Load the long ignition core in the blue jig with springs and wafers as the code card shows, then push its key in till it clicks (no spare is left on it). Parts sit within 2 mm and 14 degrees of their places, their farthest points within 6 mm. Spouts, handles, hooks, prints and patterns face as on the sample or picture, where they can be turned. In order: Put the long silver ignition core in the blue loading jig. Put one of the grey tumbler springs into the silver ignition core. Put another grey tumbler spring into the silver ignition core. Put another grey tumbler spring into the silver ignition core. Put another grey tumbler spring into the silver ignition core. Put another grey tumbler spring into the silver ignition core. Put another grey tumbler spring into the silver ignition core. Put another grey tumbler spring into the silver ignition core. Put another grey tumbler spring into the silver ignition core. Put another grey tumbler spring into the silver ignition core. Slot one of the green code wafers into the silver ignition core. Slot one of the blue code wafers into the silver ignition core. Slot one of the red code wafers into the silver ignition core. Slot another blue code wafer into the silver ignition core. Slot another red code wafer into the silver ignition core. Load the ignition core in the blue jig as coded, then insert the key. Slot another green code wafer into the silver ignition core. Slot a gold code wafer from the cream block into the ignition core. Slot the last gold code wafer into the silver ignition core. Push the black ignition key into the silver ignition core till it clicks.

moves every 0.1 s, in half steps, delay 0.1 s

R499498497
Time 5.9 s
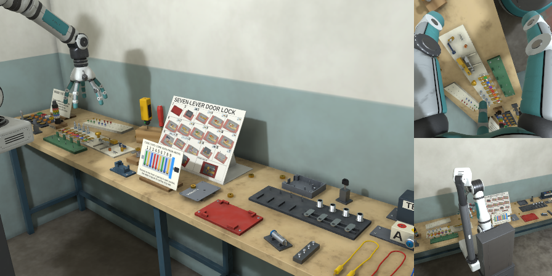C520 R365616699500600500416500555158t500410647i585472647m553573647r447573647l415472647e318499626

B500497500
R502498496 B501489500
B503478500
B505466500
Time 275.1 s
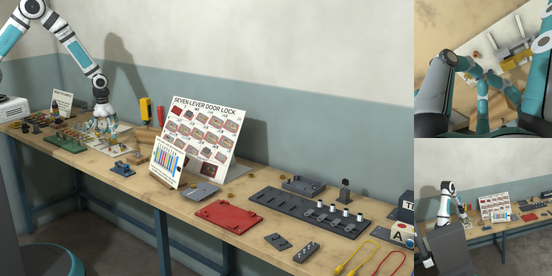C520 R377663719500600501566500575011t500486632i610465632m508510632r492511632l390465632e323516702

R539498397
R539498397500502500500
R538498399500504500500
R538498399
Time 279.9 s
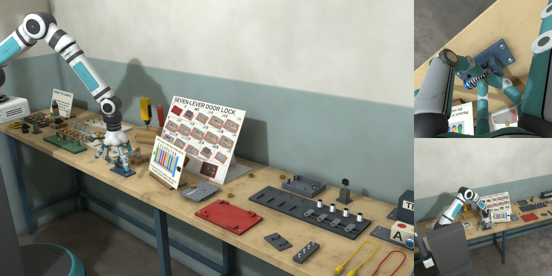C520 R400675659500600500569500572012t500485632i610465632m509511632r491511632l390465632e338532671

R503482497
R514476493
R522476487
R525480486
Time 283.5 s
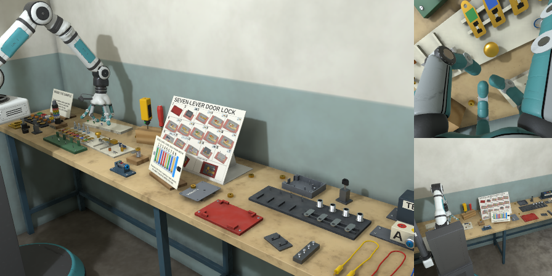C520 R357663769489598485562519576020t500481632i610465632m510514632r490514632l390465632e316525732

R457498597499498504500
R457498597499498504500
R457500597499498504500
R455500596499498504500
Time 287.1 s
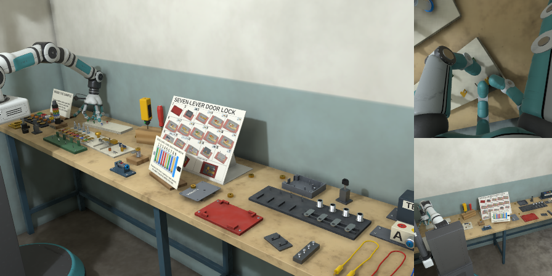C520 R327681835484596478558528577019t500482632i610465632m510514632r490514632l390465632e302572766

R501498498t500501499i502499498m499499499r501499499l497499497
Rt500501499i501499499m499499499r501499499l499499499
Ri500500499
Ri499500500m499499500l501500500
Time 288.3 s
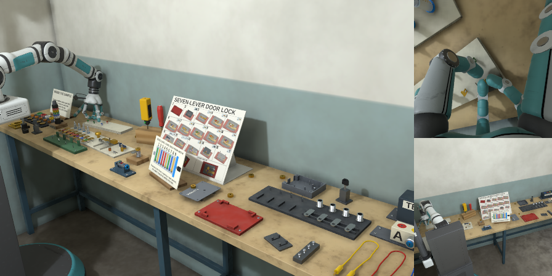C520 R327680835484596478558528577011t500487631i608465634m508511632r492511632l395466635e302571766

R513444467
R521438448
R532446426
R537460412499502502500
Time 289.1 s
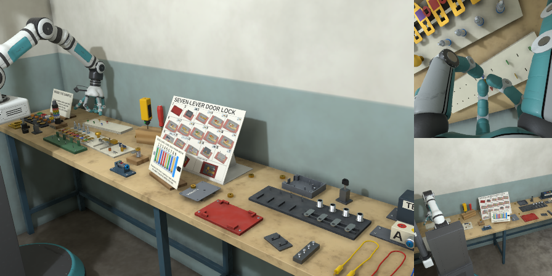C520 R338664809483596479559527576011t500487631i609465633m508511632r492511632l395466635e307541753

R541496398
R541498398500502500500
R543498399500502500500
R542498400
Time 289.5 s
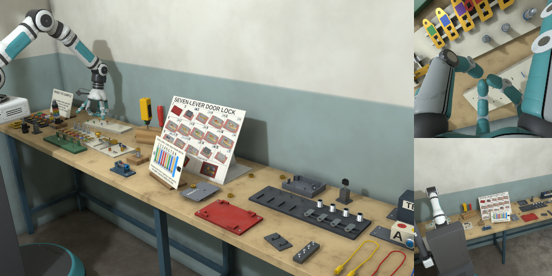C520 R347663787483596479560527576011t500487631i609465633m508511632r492511632l395466635e312532742

R542498400498502499500
R543498399
R543500399500502500500
R542498400500502500500
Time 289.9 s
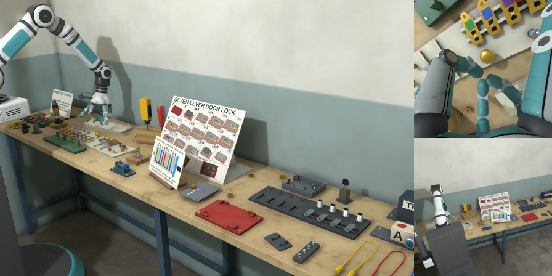C520 R356663768483596479561527575011t500487631i609465633m508511632r492511632l395466635e318527732

R540498400498504499500
R540498400
R540498400
R542498400500502500500
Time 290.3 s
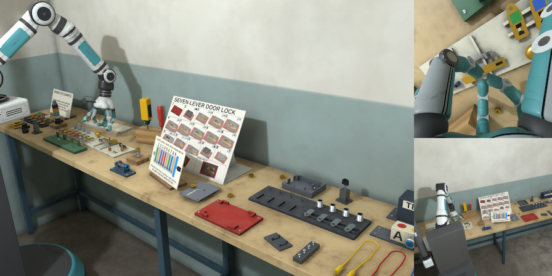C520 R366663744482596479562527573011t500487631i609465633m508511632r492511632l395466635e323524722

R540498400
R540498400498502499500
R542498400498502499500
R542498400
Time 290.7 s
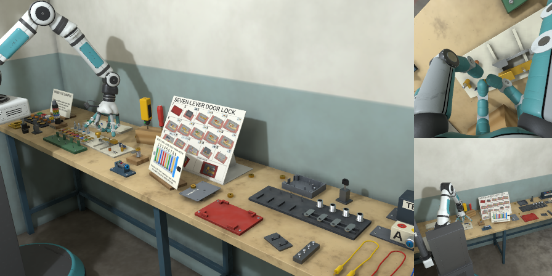C520 R375663722482596480563528572011t500487631i609465633m508511632r492511632l395466635e328523711

R540498400498502499500
R539500402
R539500402500502500500
R540498400501504498500
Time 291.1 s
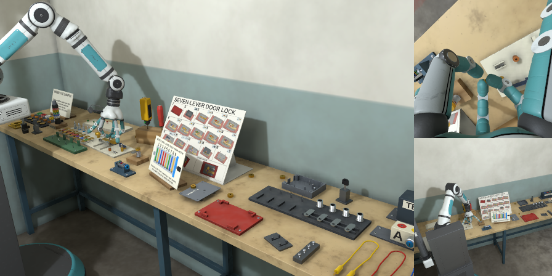C520 R384663701481596480564528571011t500487631i609465633m508511632r492511632l395466635e332525700

R540498400
R539498402
R539500402498500499500
R539500402498502499500
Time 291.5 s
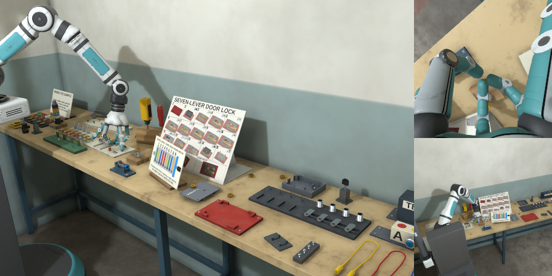C520 R392663682481596481566527570011t500487631i609465633m508511632r492511632l395466635e336528688

R536502409
R532506420
R521518442
R512528464
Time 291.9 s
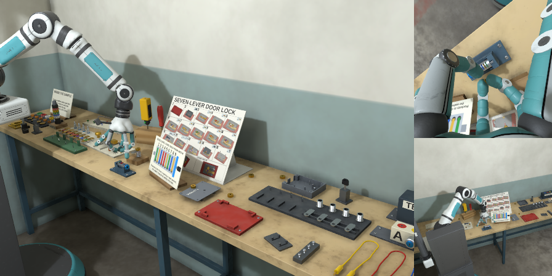C520 R402664659481596481566527570011t500487631i609465633m508511632r492511632l395466635e340534679

R507530483
R502526494
R498516499
hold
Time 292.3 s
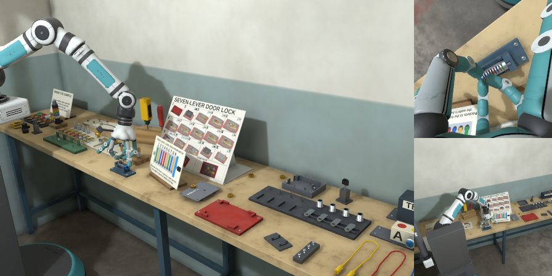C520 R404671654481596480566528570011t500487631i609465633m508511632r492511632l395466635e344539676

hold
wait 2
R497498501
R497498503
hold
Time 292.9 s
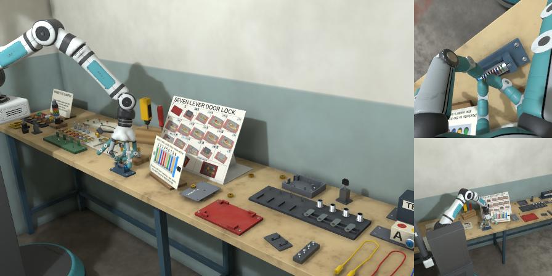C520 R404672654481596480566527570011t500487631i609465633m508511632r492511632l395466635e344539676

hold
R496498500
hold
hold
R500502500500502500500
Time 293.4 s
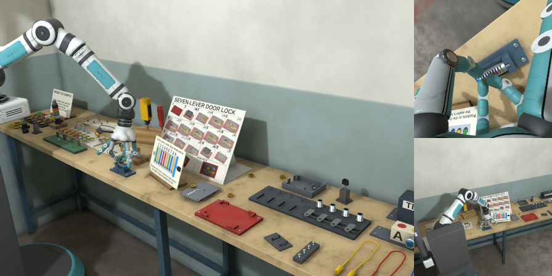C520 R403672655481596480566527570011t500487631i609465633m508511632r492511632l395466635e344539676

R500508500
R498508499
R497504501
hold
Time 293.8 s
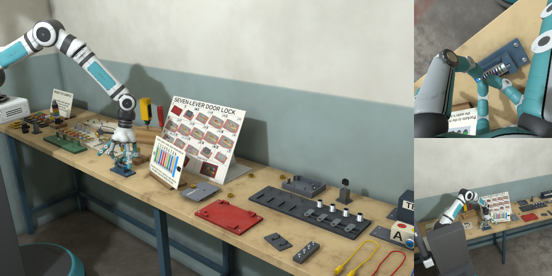C520 R404673655481596480567528569011t500487631i609465633m508511632r492511632l395466635e344540676

R495500502
hold
hold
R497498501
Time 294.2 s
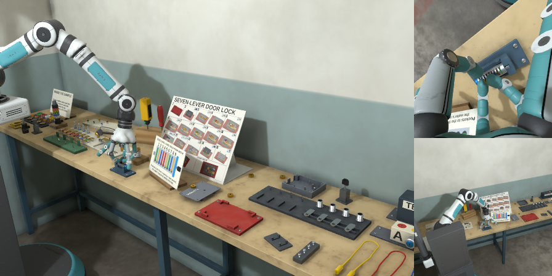C520 R403674655481596480567528569010t500487631i609465633m508510632r492511632l395466635e344540676

R497498503
hold
R497500501
hold
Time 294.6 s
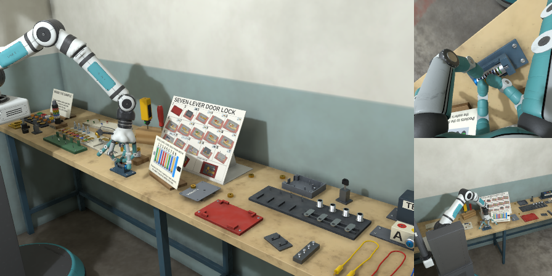C520 R403674655481596480567528569010t500487631i609465633m508511632r492511632l395466635e344540676

R498500499
R501498498
R501498496
R499500497
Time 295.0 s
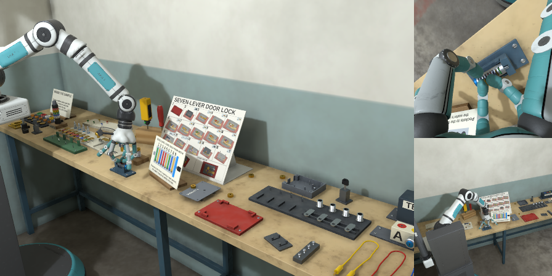C520 R403674655481596480567528569010t500487631i609465633m508510632r492511632l395466635e345541676

R496502500
hold
hold
hold
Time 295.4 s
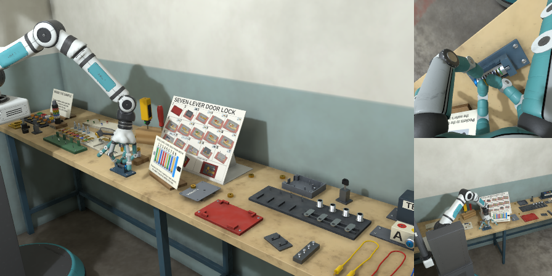C520 R403674655481596480567528569010t500487631i609465633m508510632r492511632l395466635e345541676

hold
hold
hold
hold
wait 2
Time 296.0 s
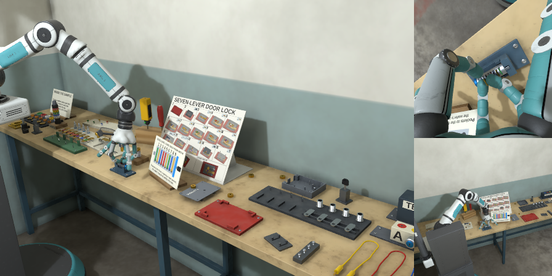C520 R403674655481596480567528569010t500487631i609465633m508510632r492511632l395466635e345541676

hold
hold
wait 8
R498496499
hold
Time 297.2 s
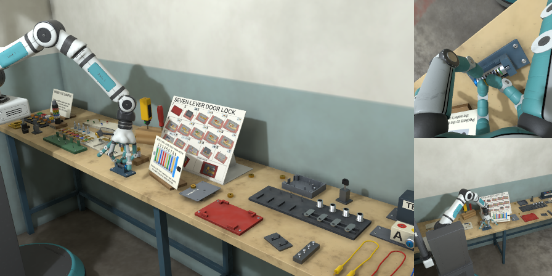C520 R403674655481596480567528569010t500487631i609465633m508510632r492511632l395466635e345541676

R497496497
R495498496
hold
R496500499
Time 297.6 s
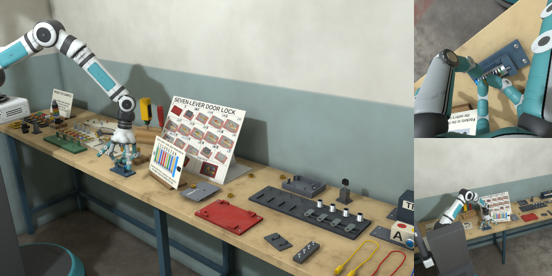C520 R403674655481596480567528569010t500487631i609465633m508510632r492511632l395466635e344541676

R497500501
R499502502
hold
R499500502
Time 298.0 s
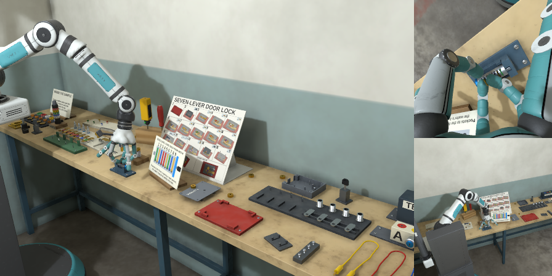C520 R403675655481596480567528569010t500487631i609465633m508510632r492511632l395466635e345541676

hold
hold
hold
R498498499l499500500
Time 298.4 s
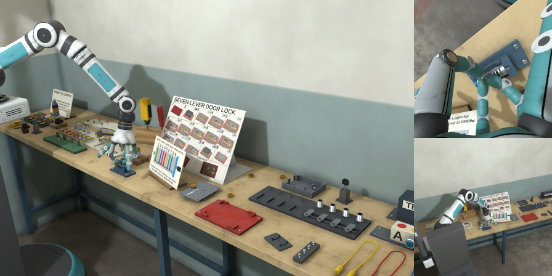C520 R403675655481596480567528569010t500487631i609465633m508510632r492511632l395466635e345541676

R497496497t500498501i502499498m501502501r499502501l496499498
R499486497t500496501i504499496m503504501r498503501l494498495
R504476501t500495501r498504501l494498495
R515474506m502503500
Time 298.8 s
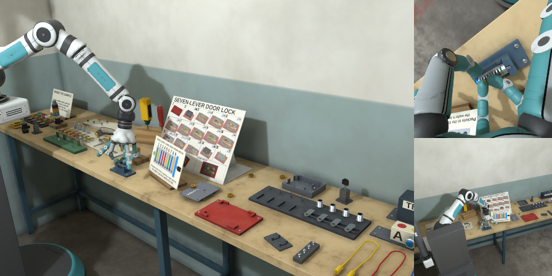C520 R404673655481596480567527569015t500484632i609465632m509512633r491513632l390464632e344541676

R525478508
R524484505
R516490504
R507494503
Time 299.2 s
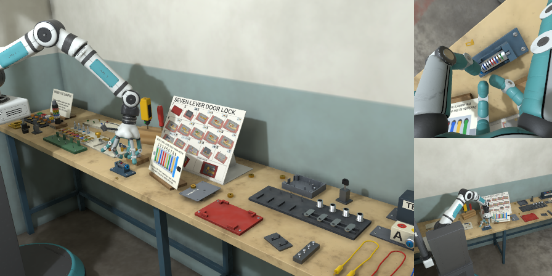C520 R408669656481596480567528569020t500482633i609465633m511515633r490515633l387463629e345541677

hold
hold
hold
R496486505
R490476515
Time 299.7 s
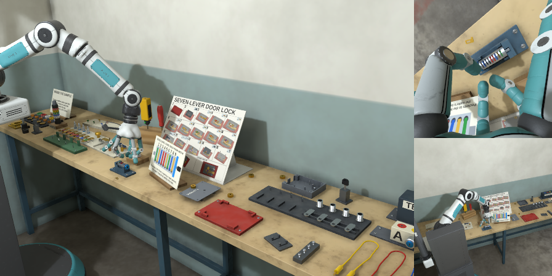C520 R409669656481596480567528569020t500482633i609465633m511515633r490515633l387463629e345541677

R482476534
R472480553501498498500
R465486572503498499500
R458488584503498499500
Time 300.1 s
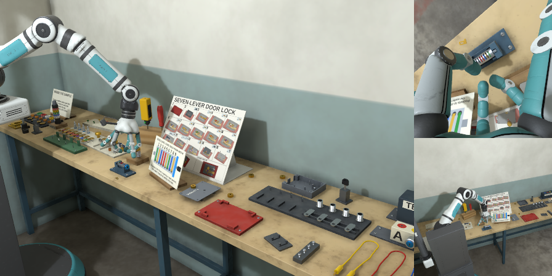C520 R406665663482596480567527569020t500482633i609465633m511515633r490515633l387463629e342536681

R455492592503498497500
R452496597505498498500
R452498597505498498500
R453498595505498498500
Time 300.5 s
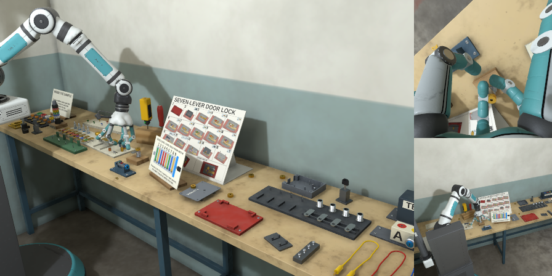C520 R397663683483597482566524571020t500482633i609465633m511515633r490515633l387463629e337529690

R453496595505500498500
R452498597505498498500
R452498597505498498500
R451498595505498498500
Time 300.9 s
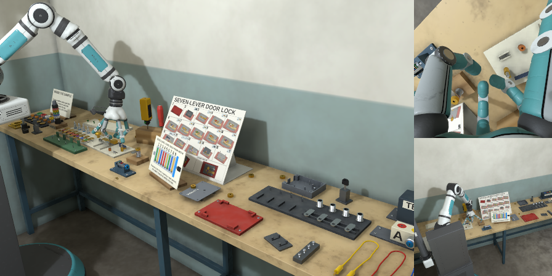C520 R387663704486598485566521573020t500482633i609465633m511515633r490515633l387463629e332524700

R451498595506498496500
R453498595506498496500
R453498595506498496500
R453498595506496496500
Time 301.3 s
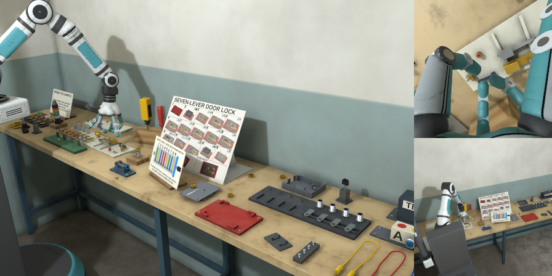C520 R377663725489599488565517574020t500482633i609465633m511515633r490515633l387463629e326521709

R453498595505498498500
R453498595505498498500
R453498595506498496500
R453498595506498496500
